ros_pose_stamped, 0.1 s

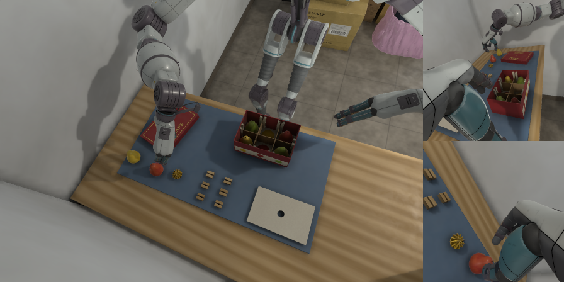R 793 -133 156, 17 -32 -93, 89 45 1, 25, tips 21 27 153, 22 89 155, 8 54 93. L 385 401 274, -9 -33 -94, -72 67 -17, 119, tips 21 14 152, 30 -130 154, 6 -130 154. Base. Camera 930 300 965, -30 -34 -89, -55 83 -13
right_pose: {position: {x: 0.7930, y: -0.1333, z: 0.1556}, orientation: {x: 0.515, y: 0.836, z: -0.094, w: 0.163}}
right_gripper: {position: 0.0250}
right_thumb: {thumb_x: 0.0208, thumb_y: 0.0265, thumb_z: 0.1534}
right_index: {index_x: 0.0222, index_y: 0.0895, index_z: 0.1547}
right_middle: {middle_x: 0.0085, middle_y: 0.0544, middle_z: 0.0925}
left_pose: {position: {x: 0.3845, y: 0.4011, z: 0.2742}, orientation: {x: 0.378, y: -0.909, z: 0.139, w: 0.107}}
left_gripper: {position: 0.1190}
left_thumb: {thumb_x: 0.0214, thumb_y: 0.0136, thumb_z: 0.1519}
left_index: {index_x: 0.0299, index_y: -0.1297, index_z: 0.1536}
left_middle: {middle_x: 0.0058, middle_y: -0.1302, middle_z: 0.1545}
base: {forward: 0.0000, left: 0.0000, turn_left: 0.000}

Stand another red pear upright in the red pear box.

right_pose: {position: {x: 0.8341, y: -0.1617, z: 0.1390}, orientation: {x: 0.532, y: 0.820, z: -0.102, w: 0.185}}
right_gripper: {position: 0.0251}
right_thumb: {thumb_x: 0.0210, thumb_y: 0.0264, thumb_z: 0.1534}
right_index: {index_x: 0.0219, index_y: 0.0894, index_z: 0.1546}
right_middle: {middle_x: 0.0081, middle_y: 0.0546, middle_z: 0.0922}
left_pose: {position: {x: 0.3848, y: 0.4012, z: 0.2742}, orientation: {x: 0.378, y: -0.909, z: 0.139, w: 0.107}}
left_thumb: {thumb_x: 0.0213, thumb_y: 0.0135, thumb_z: 0.1519}
left_index: {index_x: 0.0299, index_y: -0.1295, index_z: 0.1536}
left_middle: {middle_x: 0.0058, middle_y: -0.1300, middle_z: 0.1545}
base: {forward: 0.0000, left: -0.0001, turn_left: 0.000}
